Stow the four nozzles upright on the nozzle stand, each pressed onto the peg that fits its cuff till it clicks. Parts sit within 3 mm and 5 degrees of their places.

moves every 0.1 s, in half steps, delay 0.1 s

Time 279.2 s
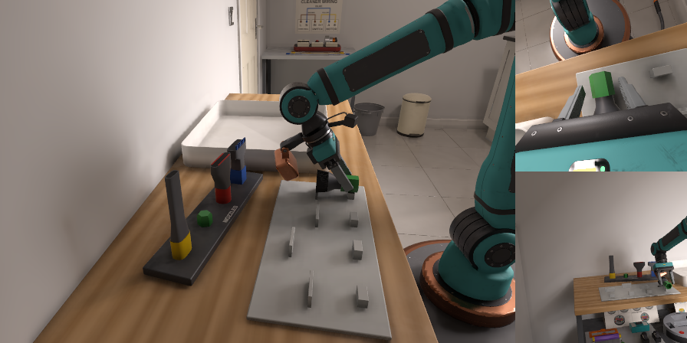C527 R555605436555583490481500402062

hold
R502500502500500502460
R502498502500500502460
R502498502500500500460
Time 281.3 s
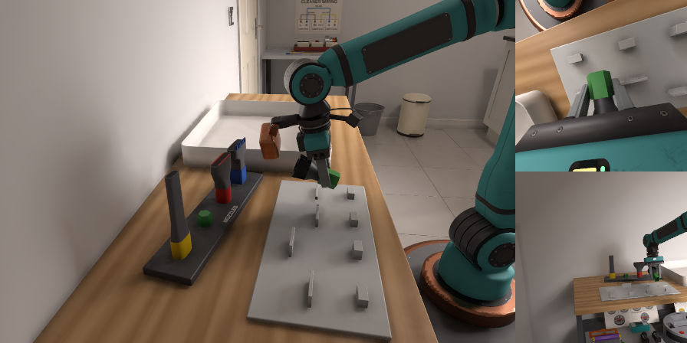C527 R537596425521598498479503402040

R371484431511504553500
R371488433511504553500
R372490439511504553500
R375494445511504553500
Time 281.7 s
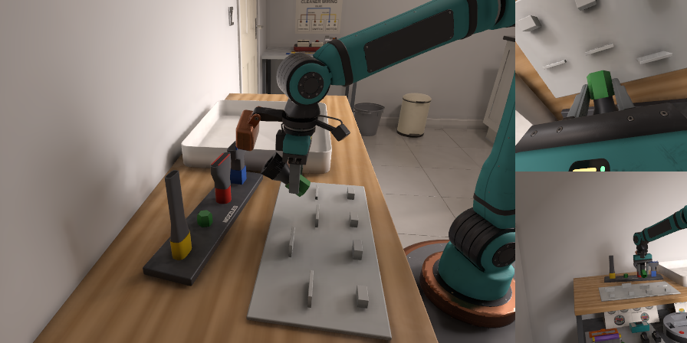C527 R517594414495600505476503403040

R378496452511502553500
R383498460511502553500
R391500471513502553500
R398502480513504553500
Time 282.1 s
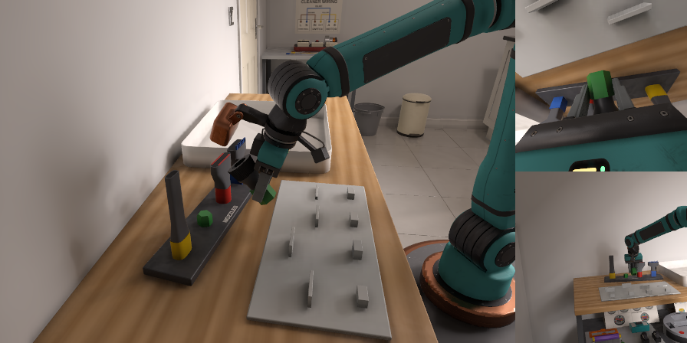C527 R498593406469594512473503404040

R406504489513504553500
R413504496511502553500
R417506501511502553500
R426508508513502551500
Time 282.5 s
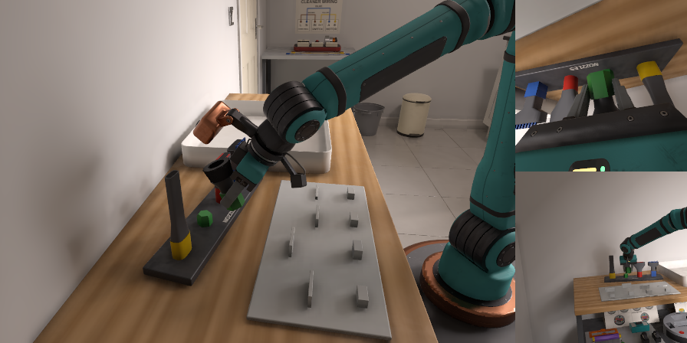C527 R482594404445581519470502405040

R435510511513502549500
R445510512510502545500
R463508507507500533500
hold
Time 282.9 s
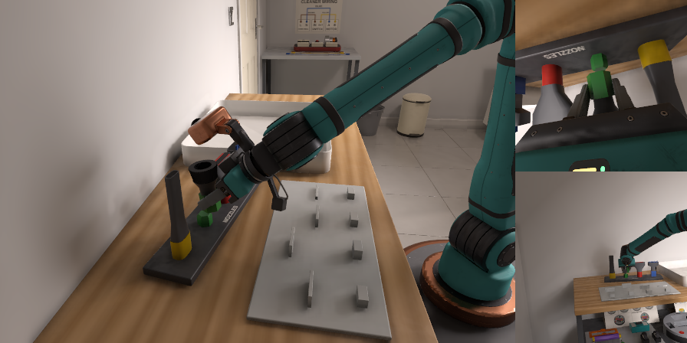C527 R471596406427563525468501405040

hold
hold
hold
hold
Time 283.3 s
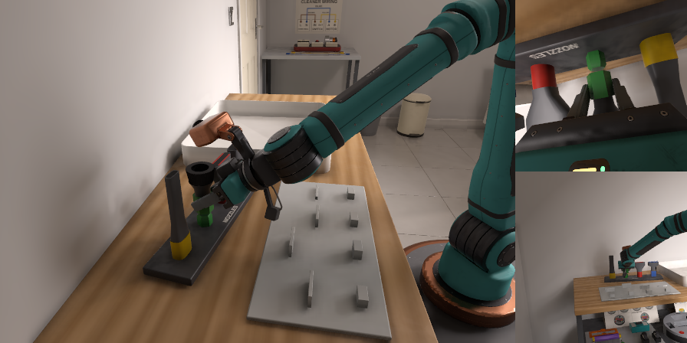C527 R469597406421556526468500405040

R502502502
R500508502
R500516500
R502522500
R502526500
